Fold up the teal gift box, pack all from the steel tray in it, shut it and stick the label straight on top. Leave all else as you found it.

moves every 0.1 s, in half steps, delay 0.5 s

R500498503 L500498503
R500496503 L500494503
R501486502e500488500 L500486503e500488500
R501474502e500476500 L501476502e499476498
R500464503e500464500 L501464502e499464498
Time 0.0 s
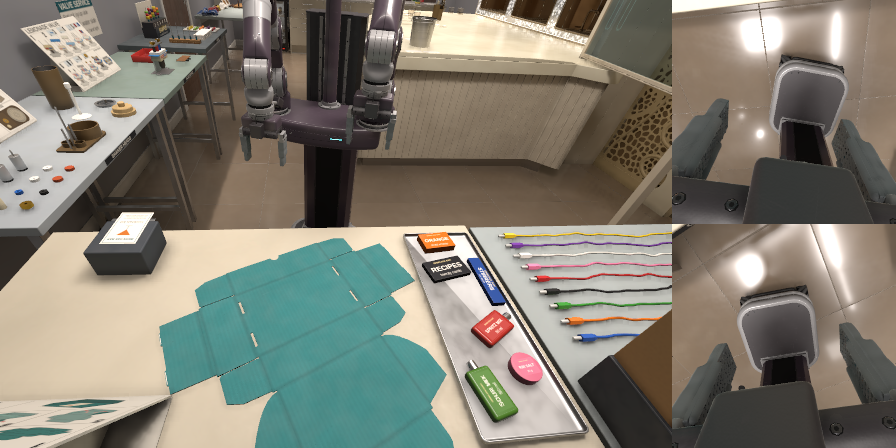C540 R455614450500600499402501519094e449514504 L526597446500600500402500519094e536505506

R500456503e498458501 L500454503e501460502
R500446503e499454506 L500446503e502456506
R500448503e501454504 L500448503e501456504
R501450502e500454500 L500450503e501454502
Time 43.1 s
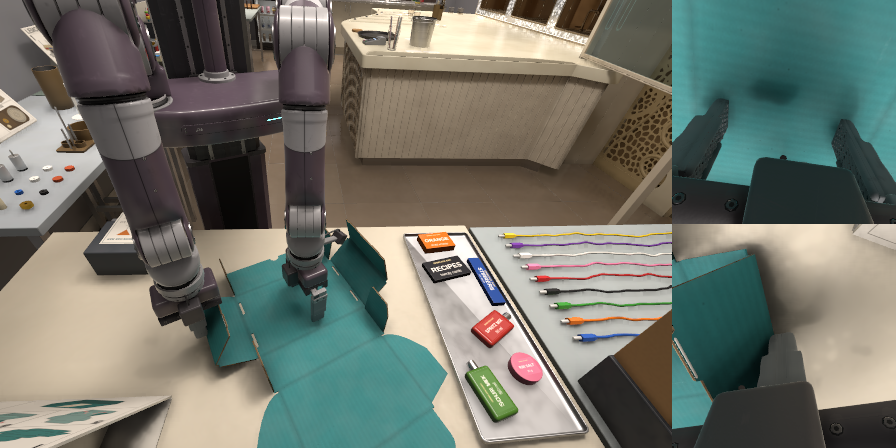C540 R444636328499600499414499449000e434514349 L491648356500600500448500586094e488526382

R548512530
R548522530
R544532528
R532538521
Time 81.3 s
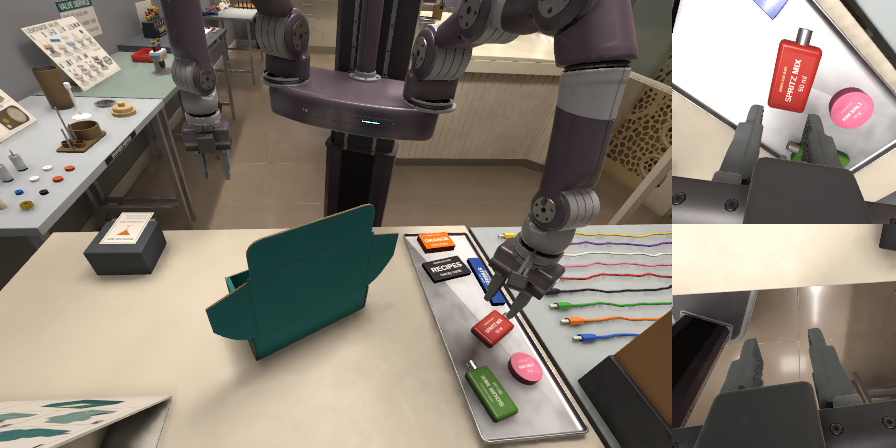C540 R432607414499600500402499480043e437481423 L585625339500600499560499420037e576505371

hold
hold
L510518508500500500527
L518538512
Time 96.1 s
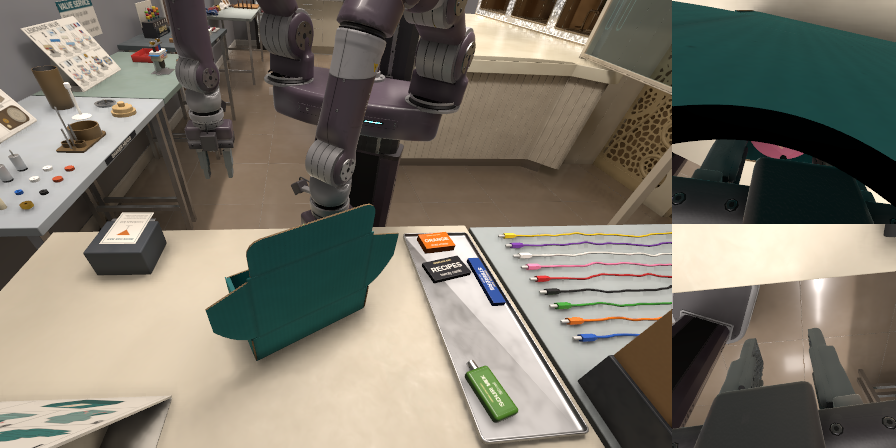C540 R432607416500600500402500482043e439481426 L499623360502600501415502447054e517503384

hold
hold
L503498498
hold
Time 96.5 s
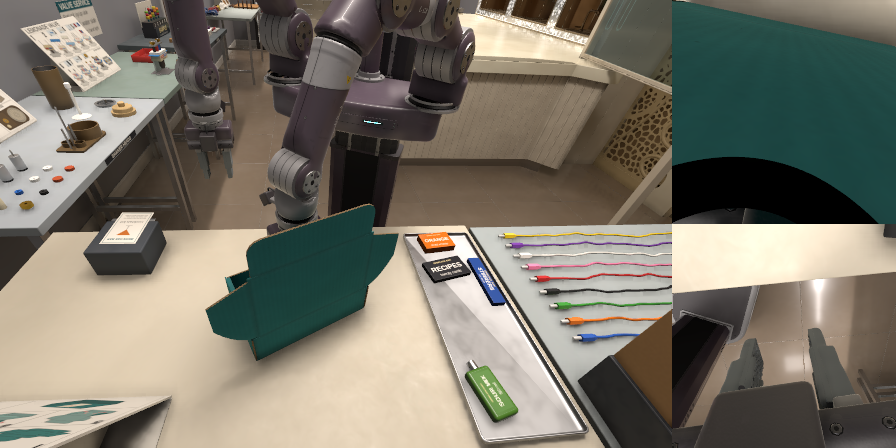C540 R432607416500600500402500482043e439481426 L488624352500600500415500448054e513508383

hold
hold
L499534506
L497570510
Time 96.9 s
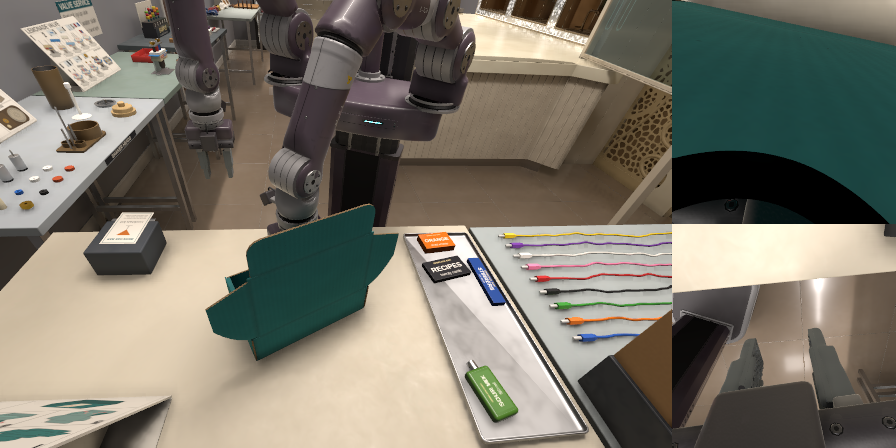C540 R432607416500600500402500482043e439481426 L487624352500600500415500448054e513509383

L497586507
L501582502
L503566500
L501544502
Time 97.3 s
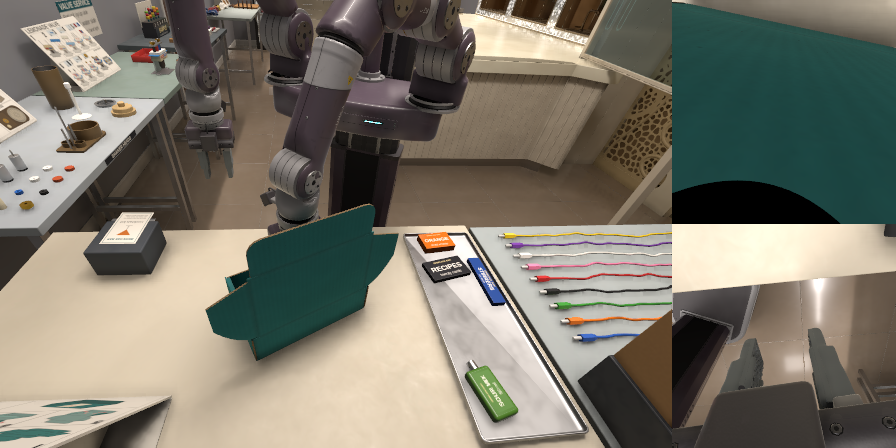C540 R432607416500600500402500482043e439481426 L488624351500600500415500448054e513509383

L501526502
L501516502
hold
hold
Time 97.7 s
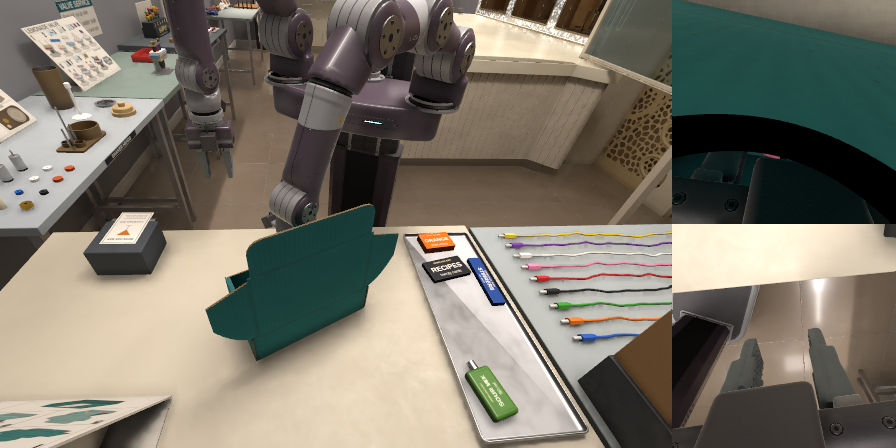C540 R432607416500600500402500482043e439481426 L487638353500600501415500448054e510523380

hold
L501498502
hold
hold
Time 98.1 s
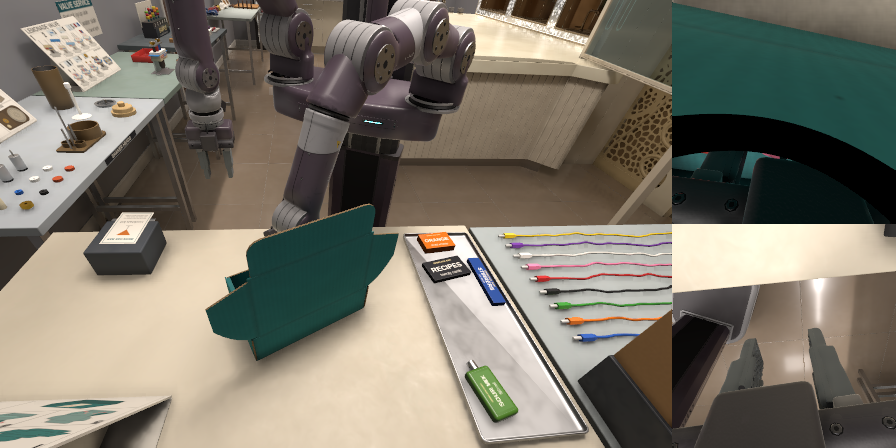C540 R432607416500600500402500482043e439481426 L487647352500600500415500448054e510529379

L503498500
L503498500500500500510
L503498500500500500509
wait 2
L501490502
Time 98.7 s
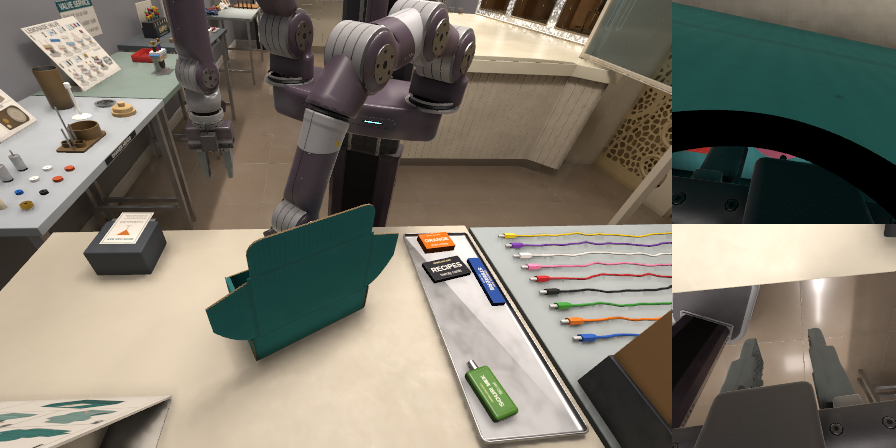C540 R432607416500600500402500482043e439481426 L487647353500600500415500448054e510529380

L501466502
L502438503
L502408503
L510396508
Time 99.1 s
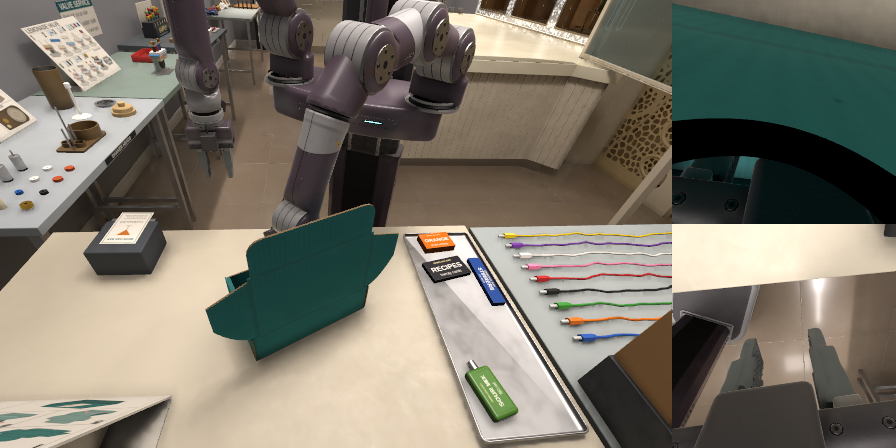C540 R432607416500600500402500482043e439481426 L487647352500600500415500448063e510529379

L532402521
L557428540502500496500
L584464561507502493500
L602490573511502492500
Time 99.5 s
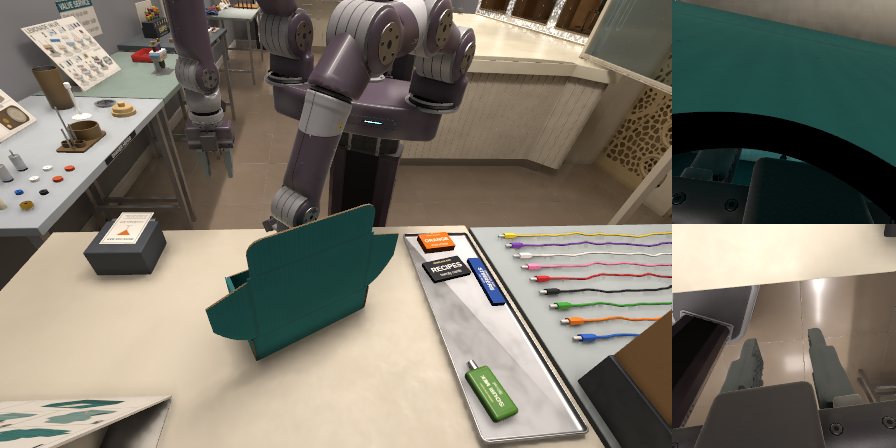C540 R432607416500600500402500482043e439481426 L487638353500600500415499448063e511523380

L608500578515502490500
L609500580518502490500
L609500580519502489500
L609502580520500491500
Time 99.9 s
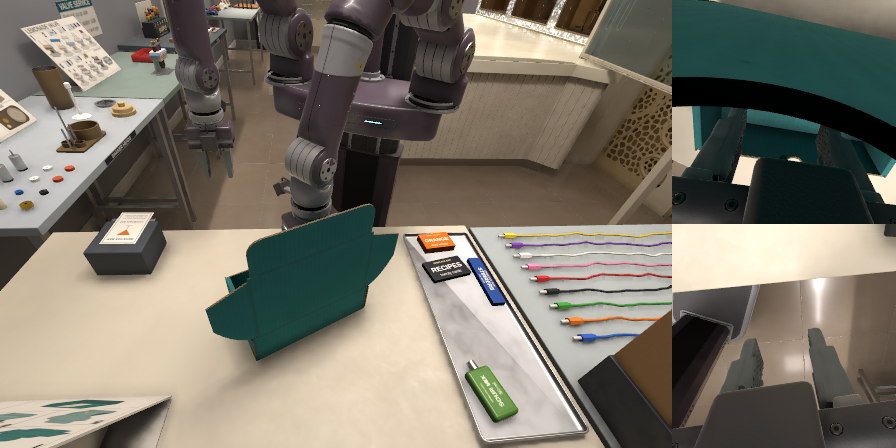C540 R432607416500600500402500482043e439481426 L495620358500600500415500448063e516503385

L610502577520500493500
L616502561519502499500
L622502527516504506500
L621502488509504513500
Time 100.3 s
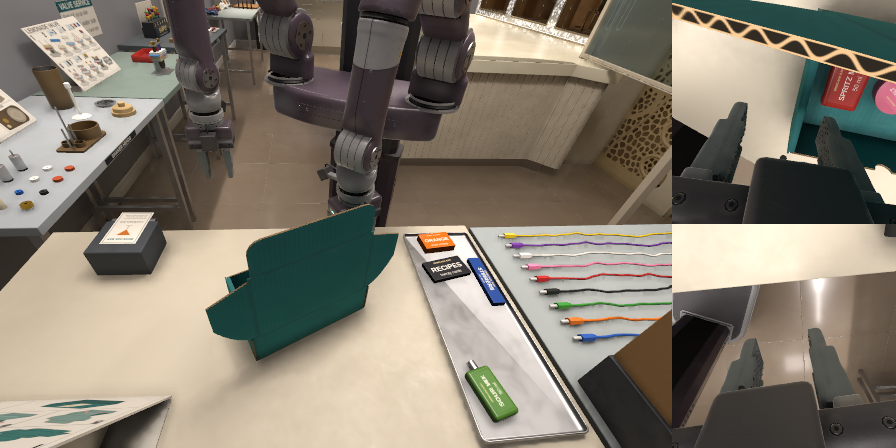C540 R432607416500600500402500482043e439481426 L518620375506599510414511450063e524496385

L614504450496504515500
L601504422486506512500
L581504402482508505500
L559504388480508502500
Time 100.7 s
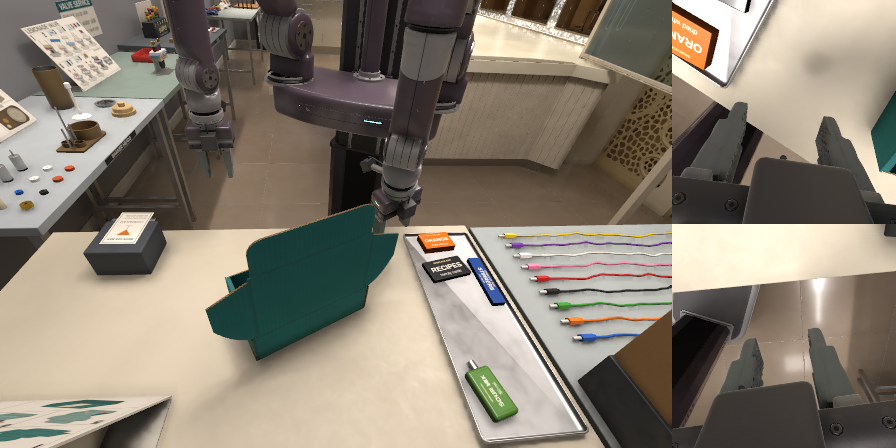C540 R432607416500600500402500482043e439481426 L538621388509597522414519452063e536495382

L536504377480508499500
L522504370481506497500
L516506369479506495500
L514506370481508497500
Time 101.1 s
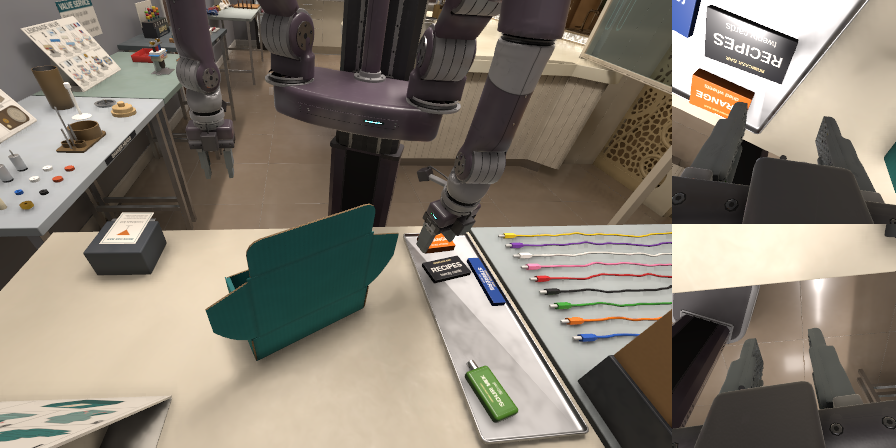C540 R433607416500600500402500482043e439481426 L564622377498598520411507456063e562496376

L514504370489508498500
L513504369494506499500
L513504369497506500500
L511502390497506500500
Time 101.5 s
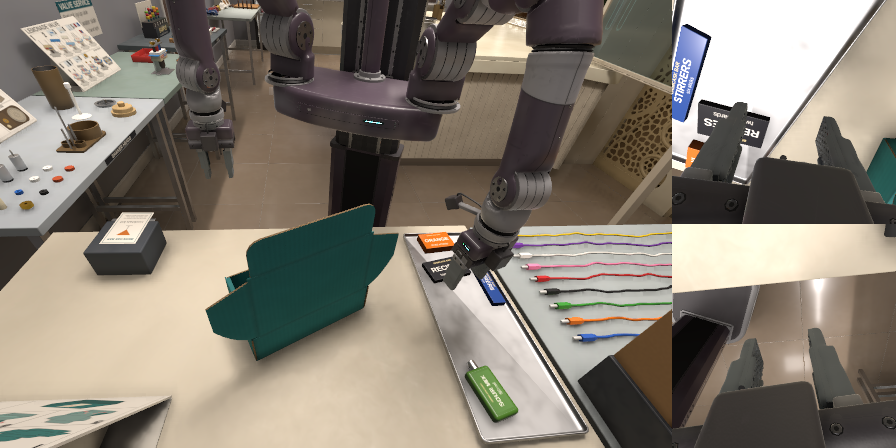C540 R432607416500600500402500482043e439481426 L571623350499600507409502460063e568500373

L506500442
hold
hold
hold
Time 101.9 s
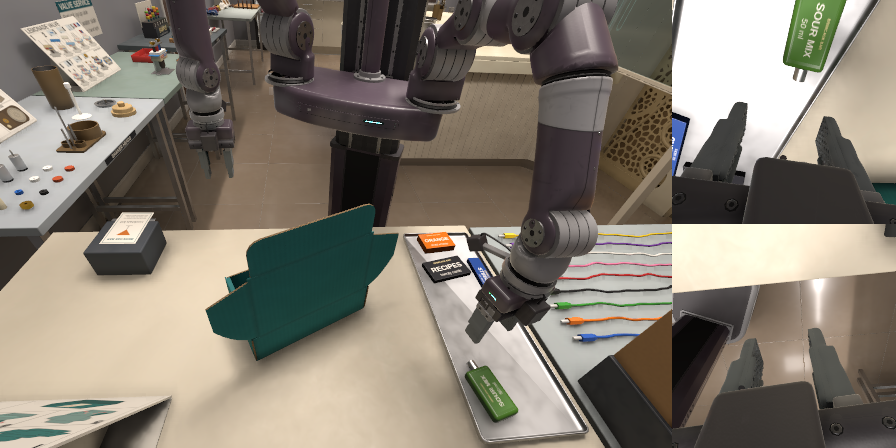C540 R432607416500600500402500482043e439481426 L574625322500600501407500464063e569510366

hold
L504530485500500500497
L509560471
L511576473500502500500
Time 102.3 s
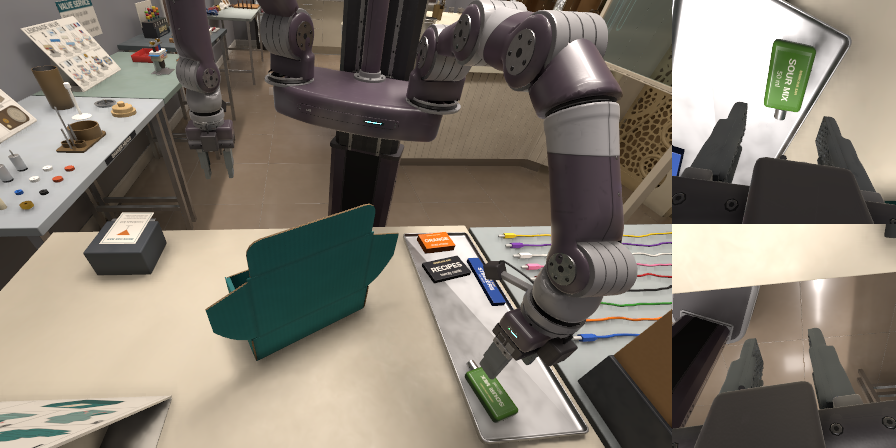C540 R432607416500600500402500482043e439481426 L575625311500600500406500466063e569520362

L507574483
L504552492
L500528497
L498516501
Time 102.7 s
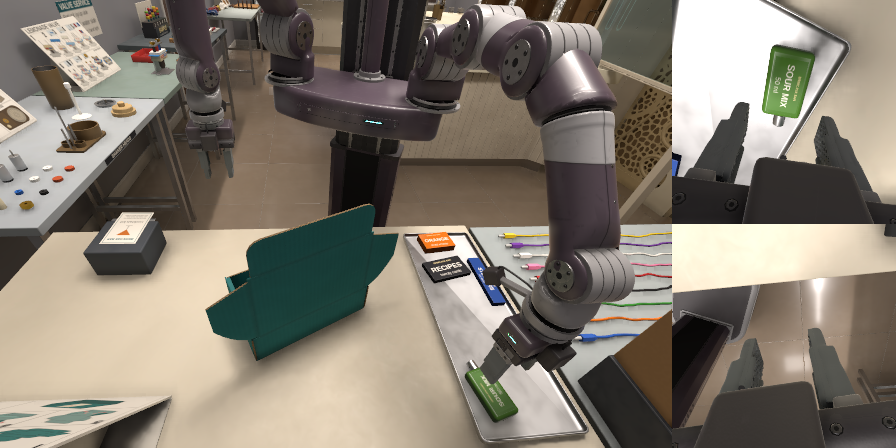C540 R432607416500600500402500482043e439481426 L576630309500600500406500466060e569524362

L500514503
L501514502
L500514500
L500508503
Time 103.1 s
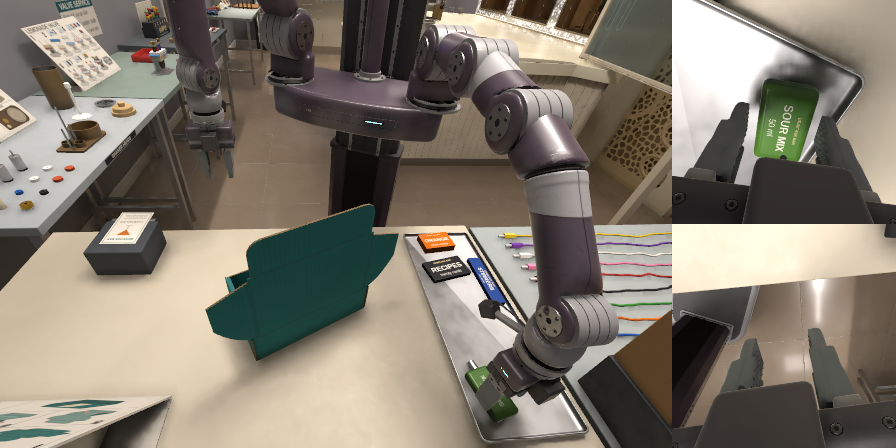C540 R432607416500600500402500482043e439481426 L577643305500600501406500467060e570543360

hold
hold
hold
hold
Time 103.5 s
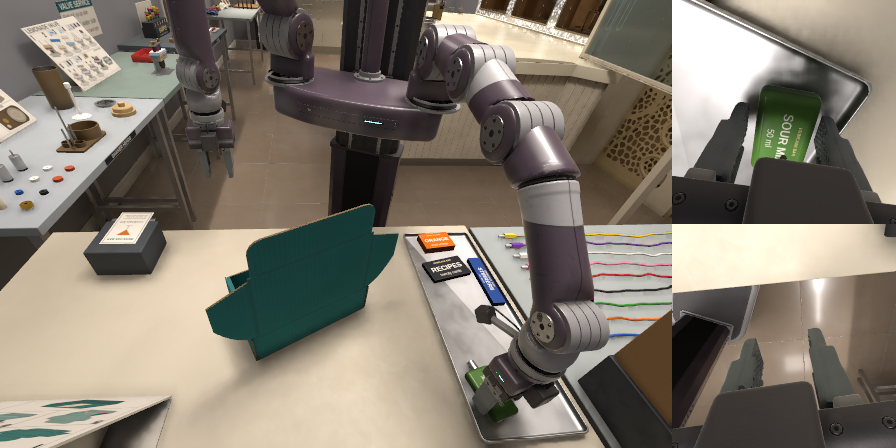C540 R432607416500600500402500482043e439481426 L577646305500600500406500467060e570547361

hold
hold
L500496503
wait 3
L500498503500500500460
L500498503500500500460
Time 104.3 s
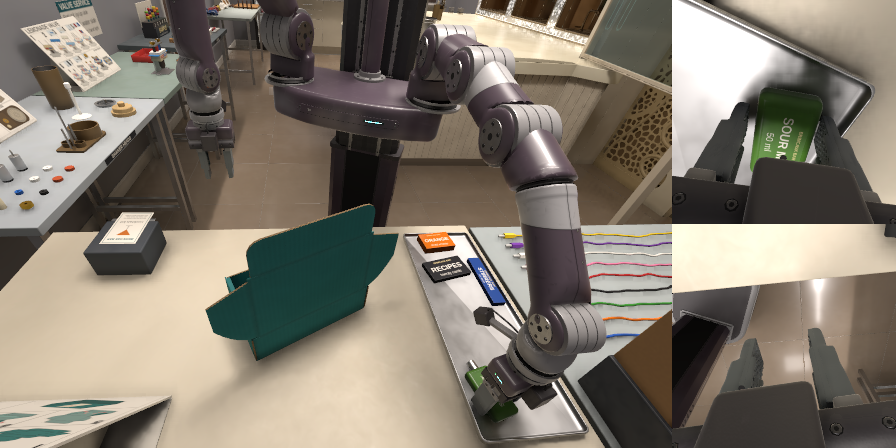C540 R432607416500600500402500482043e439481426 L577647305500600500406500467060e570548361

L500496503500500500460
L500496503500500500490
L497470510500500500490
L496422525498498501490
L490406556498496501500
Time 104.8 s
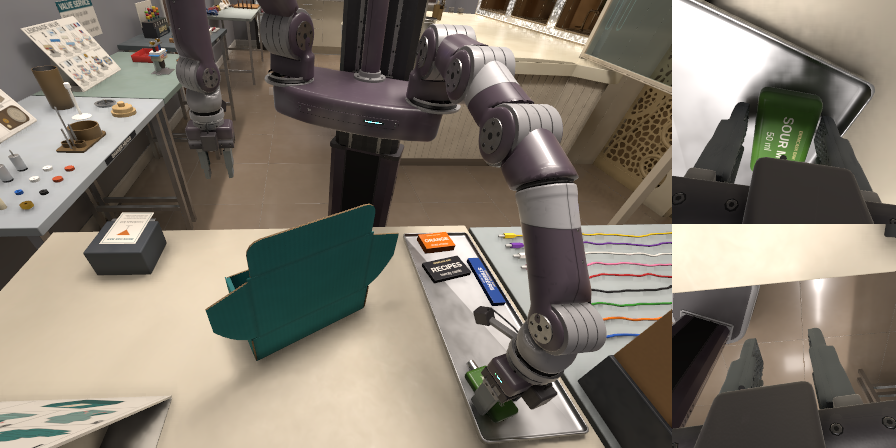C540 R432607416500600500402500482043e439481426 L577647305500600500406500467049e570548361

L481432599503496500500
L476460626503494500500
L474472633503494500500
L474474633506494501500
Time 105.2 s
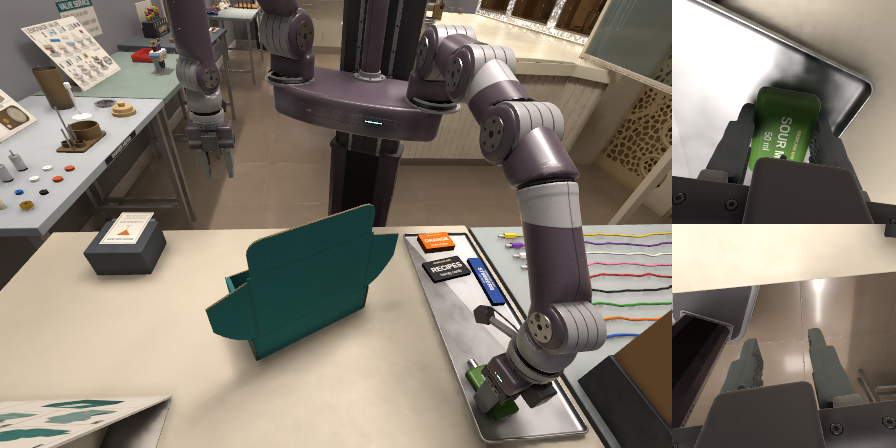C540 R432607416500600500402500482043e439481426 L577645306500600500406500467049e570545361

L475474635513494501500
Re501500502 L475474635517492500500e487446524
L472474634520492501500
L461476630522494500500
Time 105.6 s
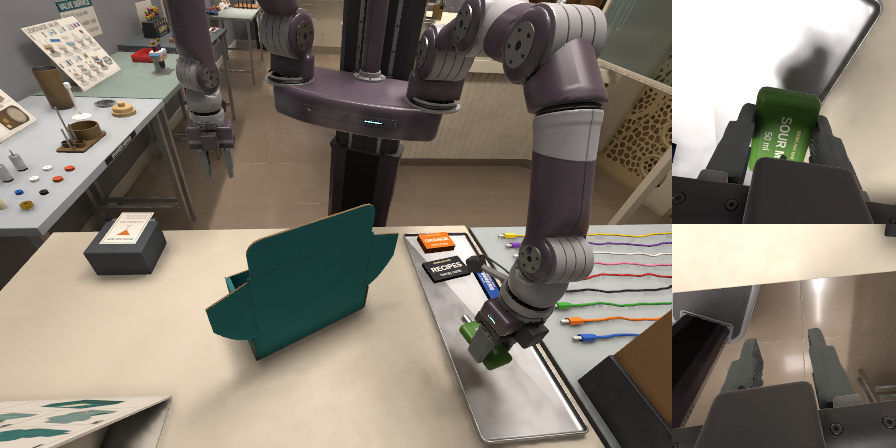C540 R432607416500600500402500482043e439481426 L574632320500600499406500465049e569516365

L444480622520494498500
L424486612520492493500
L405490598516492489500
L389494568506494488500
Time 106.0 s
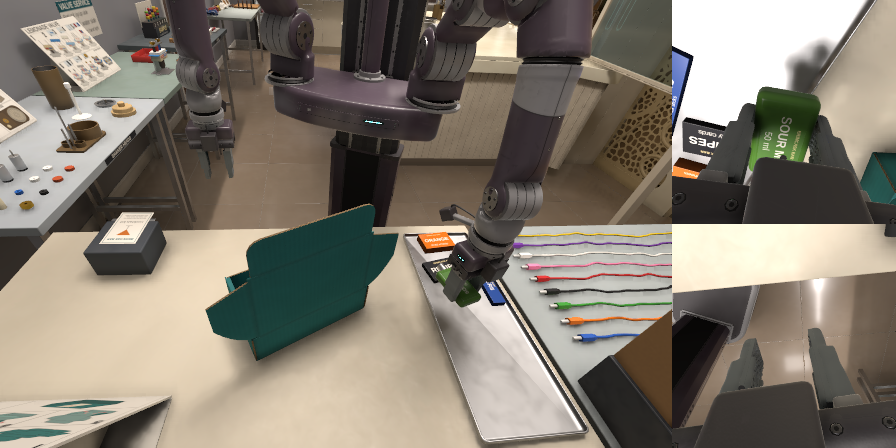C540 R432607416500600500402500482043e439481426 L568626348500600503408501460049e566502372

L379496529496496491500
L377498488488496496500
L384502452483496504500
L389504429482498510500
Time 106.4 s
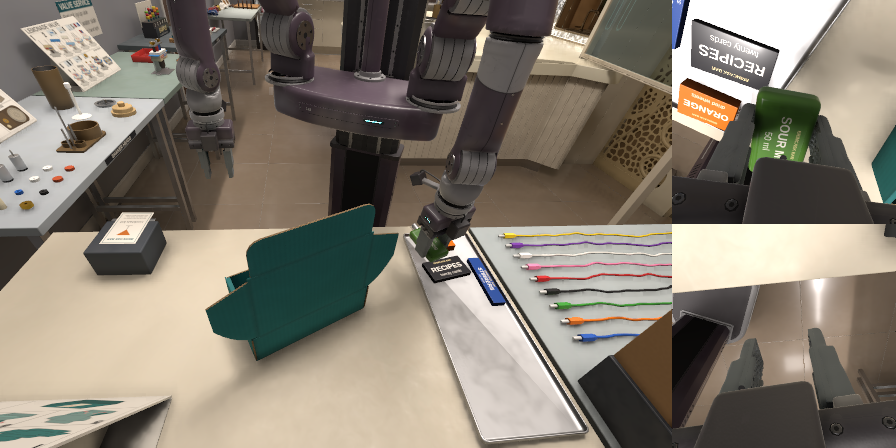C540 R432607416500600500402500482043e439481426 L559622374501599516411508456049e556495376

L392502422484500511500
L391502420484500511500
L391502420485498510500
L389502421489498508500
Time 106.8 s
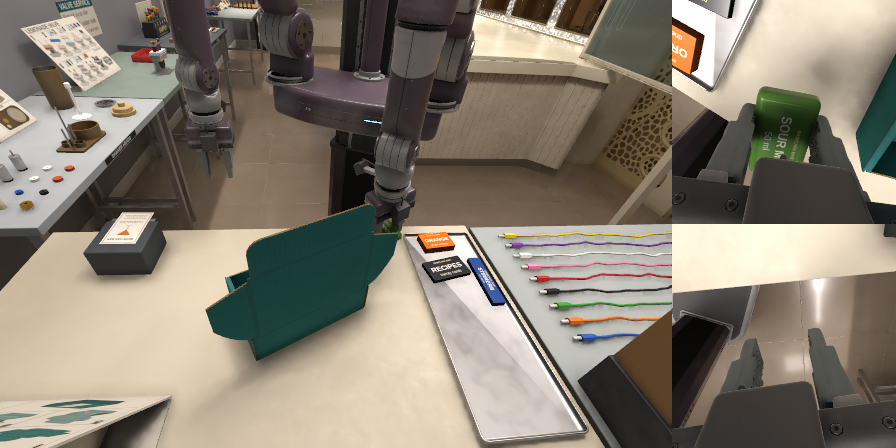C540 R432607416500600500402500482043e439481426 L535621384510598518414517452049e531495383

L389502421
L391502420498498504500
L392502422
L417502441
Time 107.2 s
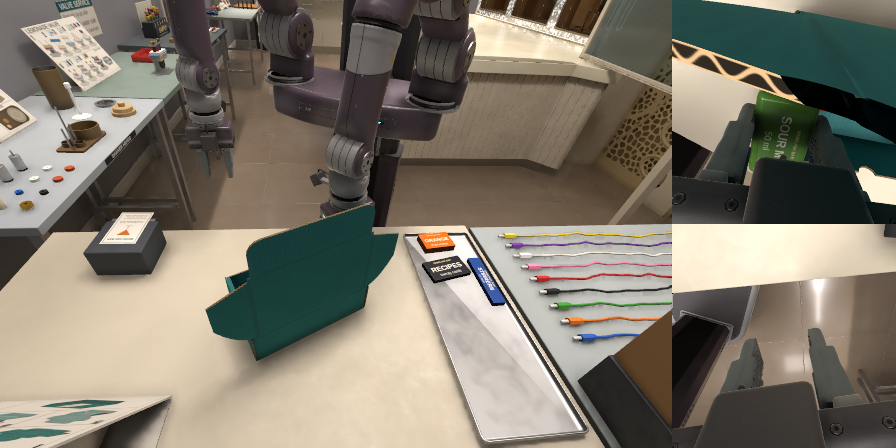C540 R432607416500600500402500482043e439481426 L508622367504600505414506450049e521499385

L461500471497500502500
hold
L500496500
hold
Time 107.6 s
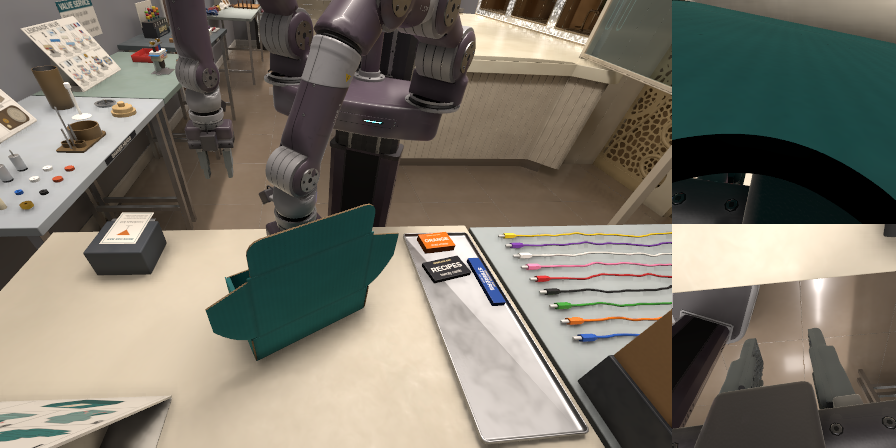C540 R432607416500600500402500482043e439481426 L485623350501600501415501448049e512511383

hold
hold
hold
L503498500
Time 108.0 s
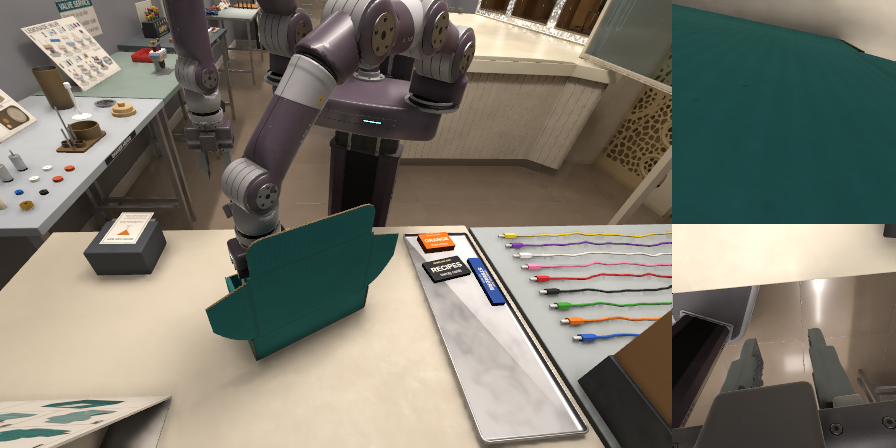C540 R432607416500600500402500482043e439481426 L474624342500600500415500448049e509520381

hold
hold
L504534499
L506570498
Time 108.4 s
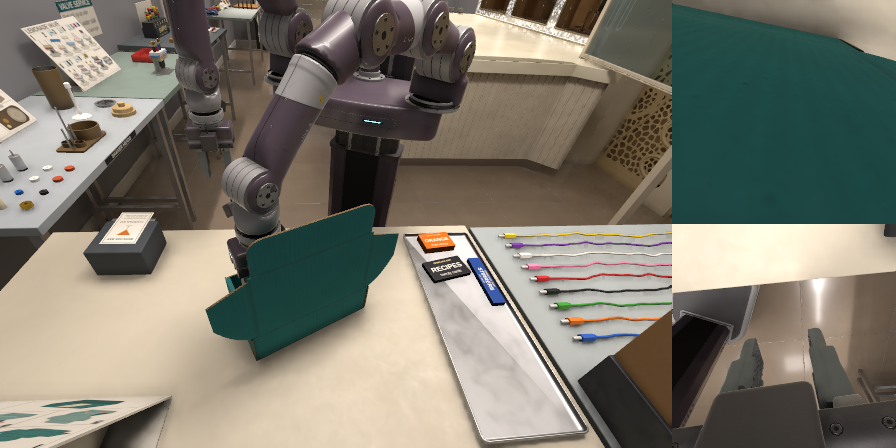C540 R432607416500600500402500482043e439481426 L473624342500600500415500448049e508520381

L506586498
L502582499
L501566502
L502544503
L502526503
L504516502
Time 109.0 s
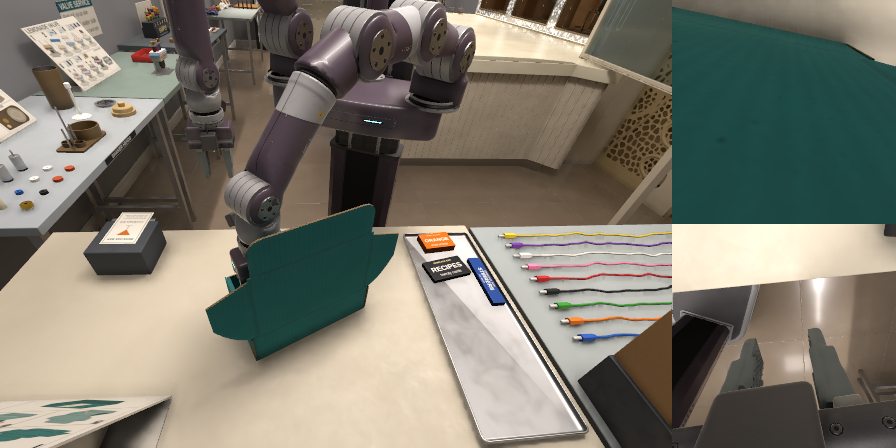C540 R432607416500600500402500482043e439481426 L474629342500600500415501448049e508527380

L503506500
hold
hold
L503498500
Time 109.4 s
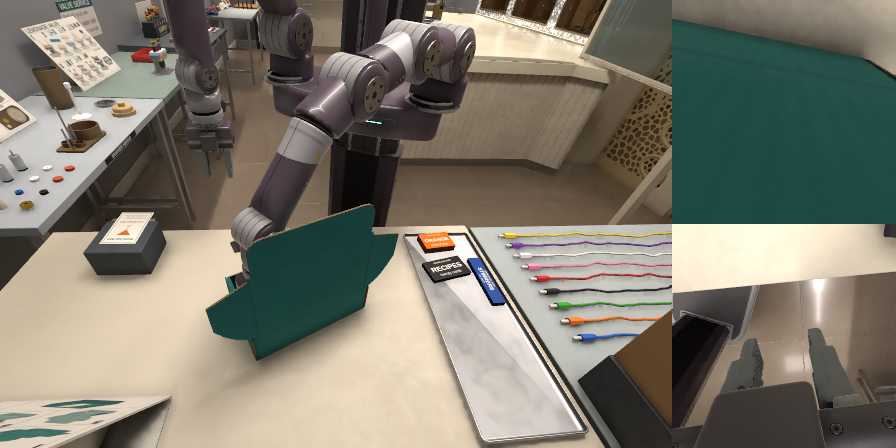C540 R432607416500600500402500482043e439481426 L474645341500600500415500448049e508541380

hold
hold
hold
L501498502500500500510
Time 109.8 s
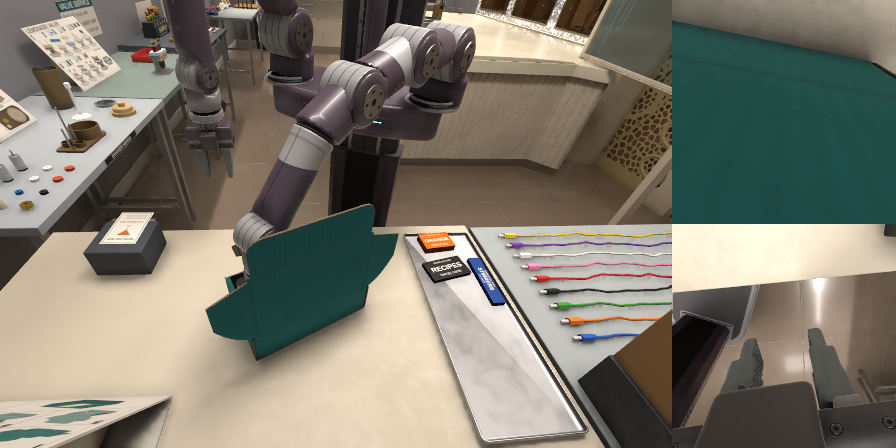C540 R432607416500600500402500482043e439481426 L474647341500600500415500448049e508543380

L501498502500500500509
hold
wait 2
L504480502
L504456502
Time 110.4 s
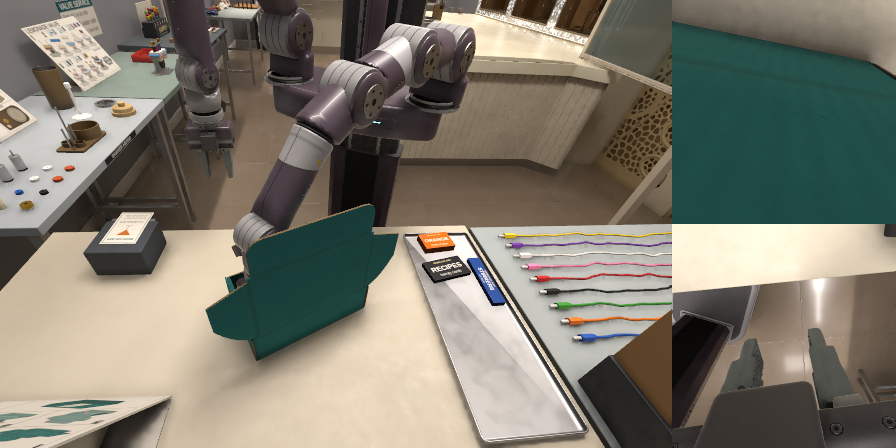C540 R432607416500600500402500482043e439481426 L474647341500600500415500448054e508543380

L501424502
L502400503
L519396513
L542408532502498499500
L568440552502494499500
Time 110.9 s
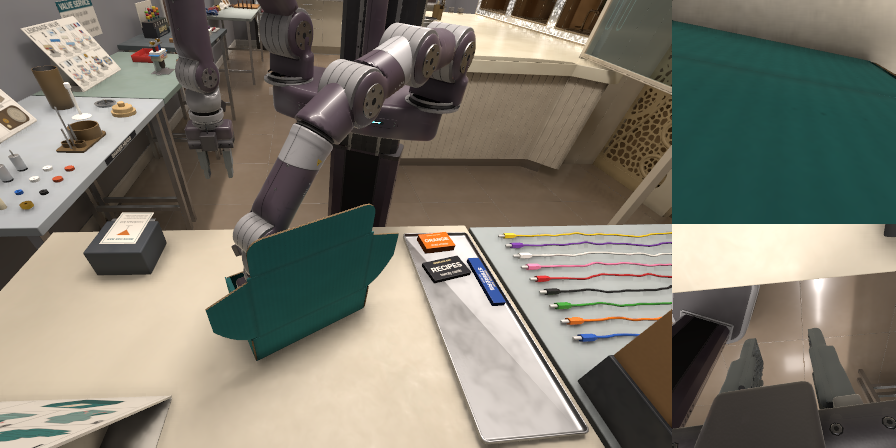C540 R432607416500600500402500482043e439481426 L474646341500600500415500448058e508541380

L593476570502494499500
L607496579503494498500
L611500581507492495500
L609500582511492492500
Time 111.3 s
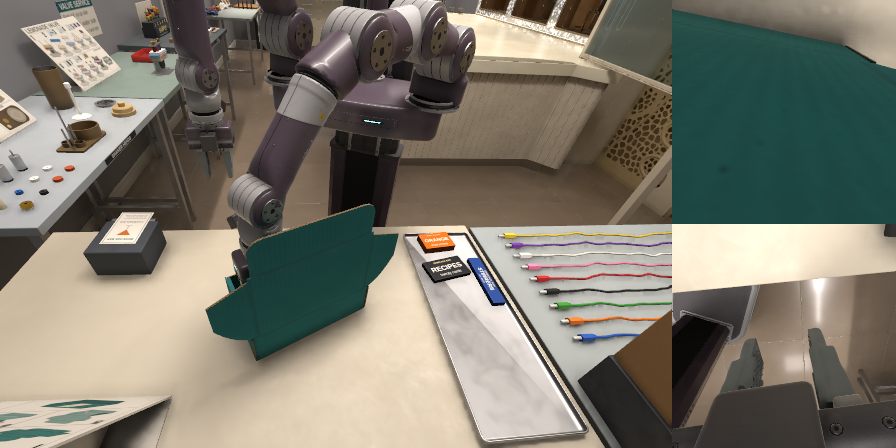C540 R432607416500600500402500482043e439481426 L475628342500600499415499448058e509522381

L609500582515494487500
L609502582518494487500
L609502582518492487500
L612502580518492490500
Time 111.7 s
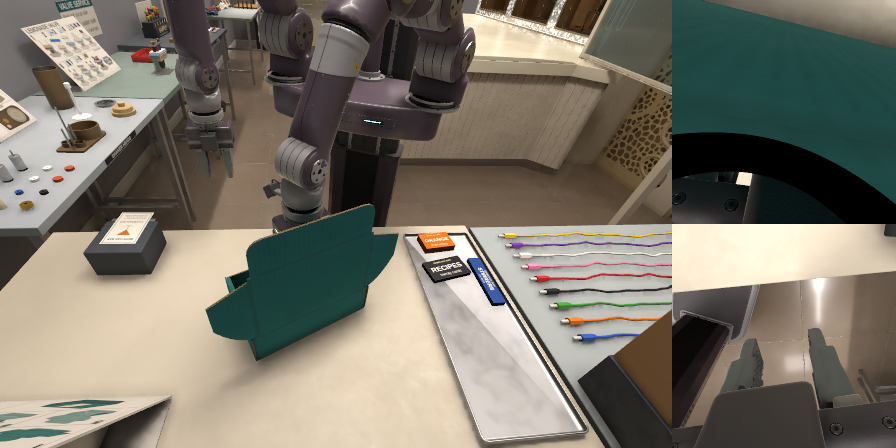C540 R432607416500600500402500482043e439481426 L493620355499600500417499444058e516503385

L615502573519490492500
L618502540516482499500
L621502496510474503500
L621504460499468506500
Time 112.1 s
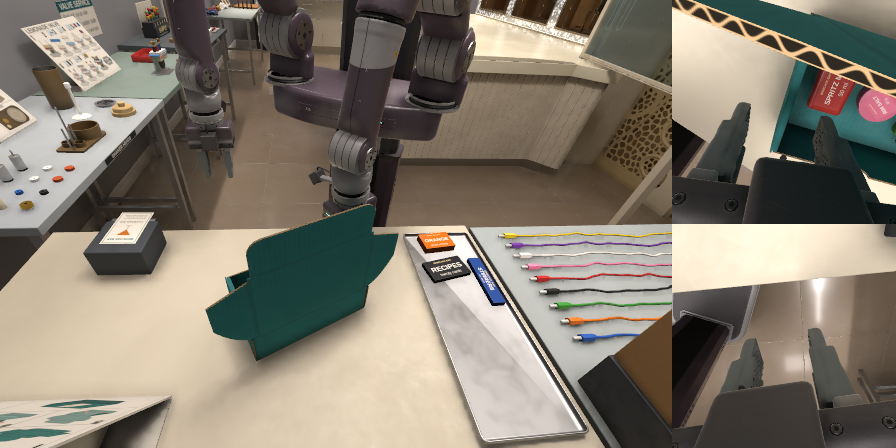C540 R432607416500600500402500482043e439481426 L515620373506599509420510441058e524496386

L616504436488466504500
L617504437486464500500
L621504450487462499500
L628502467488460496500
